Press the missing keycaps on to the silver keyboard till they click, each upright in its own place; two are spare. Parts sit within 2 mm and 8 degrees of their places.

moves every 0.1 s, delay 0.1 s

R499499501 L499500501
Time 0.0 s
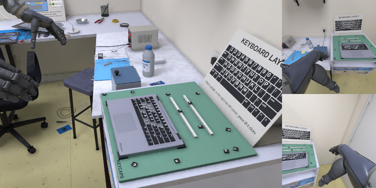C532 R432572370544585530587467464096t515488623i521606624m504606625r487607622l472604602e357597322 L412590485524586456417494444096t515512623i521394624m504394625r487393622l472396602e359570425

R499496501 L499497501
R498490501e500491500 L498490501e500491500
R498483501e499484501 L498483501e499483500
R498481501e498483501 L498481501e499481500
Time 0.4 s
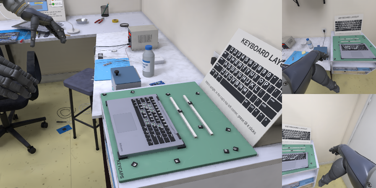C532 R432569370544585530587468464096t515488623i521606624m504606625r487607622l472604602e357595321 L412587485524586456417494444096t515512623i521394624m504394625r487393622l472396602e359568425

R498486501e499487501 L498486501e499486500
R499493501
hold
hold
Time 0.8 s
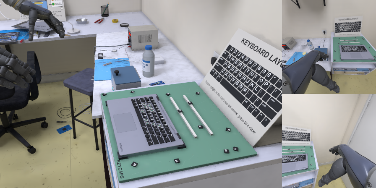C532 R432565370544585530587468464096t515488623i521606624m504606625r487607622l472604602e357590322 L411582485524586456417494444096t515512623i521394624m504394625r487393622l472396602e359562425

hold
hold
hold
Ri499500500m500493500r500499500
Ri497500500m500467494r500480501l501492504
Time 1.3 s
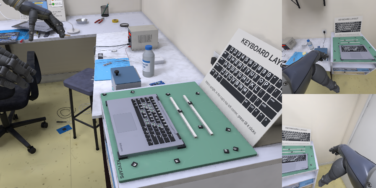C532 R432565370544585530587468464096t515488623i521606624m504606625r487607622l472604602e357590322 L412582485524586456417494444096t515512623i521394624m504394625r487393622l472396602e359562425

Ri495500500m501444473r501448487l503463506
Ri495500500m502448457r502437457l507439486
Rm501471460r502457447l507445457
Rm501491478r502485460l504473453
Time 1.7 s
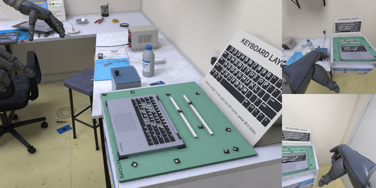C532 R432565370544585530587468464073t515488623i516605624m505547592r489545595l476552601e357590322 L412582485524586456417494444096t515512623i521394624m504394625r487393622l472396602e359562425

Rm501498492r501498486l501496471
Rm500500494r500500498l500501493
Rr500500497l500500497
Rm500500497r500500498l500500498
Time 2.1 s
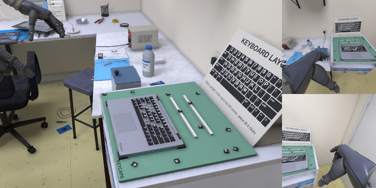C532 R432565370544585530587468464072t515488623i515605624m506543576r490540570l479539562e357590322 L412582485524586456417494444096t515512623i521394624m504394625r487393622l472396602e359562425

Rr500500498
Rr500500499
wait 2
R499499501499498499500e501506504
R500500501498496498500e502512509
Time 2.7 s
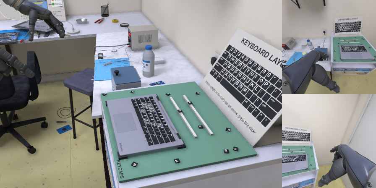C532 R432565370544585530587467464072t515488623i515605624m506543574r490540567l479539560e357590322 L412582485524586456417494444096t515512623i521394624m504394625r487393622l472396602e359562425

R501500501497495497500e502516512
R502501500495493496500e502520516
R502503499494492496500e503524519
R502507497494492496500e502528524
